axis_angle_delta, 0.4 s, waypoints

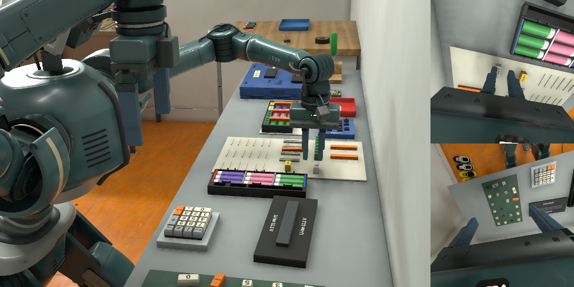R 319 -264 327, 0 0 -100, 0 100 0, 110. L 523 247 57, -1 -1 -100, -100 -1 1, 23. Base. Camera 564 -907 577, -21 89 -39, 98 22 -4

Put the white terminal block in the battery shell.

right position: 0.0 0.0 0.0
left position: 0.8 1.6 -0.3; rotation: 0.72 -0.69 0.04 0.3
base: 0.0 0.0 0.0
